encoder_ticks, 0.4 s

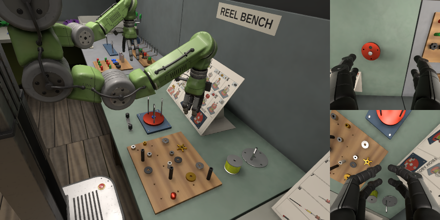R joints -2 -2 57 61 114 155 76, 528 -185 148, -1 0 -100, 78 63 -1, 14, tips 18 -15 147, 18 14 147, -18 15 146, -18 -15 147. L joints 26 -19 85 51 111 159 -5, 449 371 197, 0 0 -100, -1 100 0, 126, tips 18 74 147, 18 -74 147, -18 -74 147, -18 74 147. Torso joints 774. Base. Camera 140 -701 588, 38 73 -57, 90 -42 6
2029,2024,2693,2740,3341,3814,2916,14,18,-15,147,18,14,147,-18,15,146,-18,-15,147,2342,1832,3014,2629,3306,3858,1994,126,18,74,147,18,-74,147,-18,-74,147,-18,74,147,774,0,0,2048

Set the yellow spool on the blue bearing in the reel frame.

2060,2050,2668,2726,3372,3778,2960,28,18,-24,147,18,24,147,-18,25,146,-18,-25,147,2341,1834,3009,2631,3307,3856,1997,126,18,74,147,18,-74,147,-18,-74,147,-18,74,147,775,0,0,2048
